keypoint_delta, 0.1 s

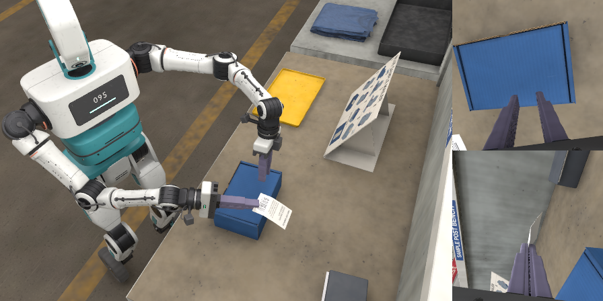R 18 999 703, 98 17 -4, -17 98 0, 0. L 56 1041 854, -8 98 -17, 41 18 89, 30. Base. Camera 1187, -5 73 68, 100 7 0

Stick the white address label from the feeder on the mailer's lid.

R504500504501496502500504502 L503500505500500501501500501 B499500499
